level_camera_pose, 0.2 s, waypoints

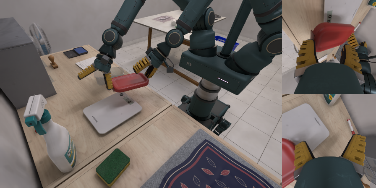R -177 371 475, -36 73 -58, -84 -52 -13, 85. L 19 361 559, -64 76 -13, -62 -61 -50, 63. Camera 502, 3 66 75, 100 -4 0
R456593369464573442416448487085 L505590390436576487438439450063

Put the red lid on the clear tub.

R449592379462574445414449490087 L497589397436576490436440452060
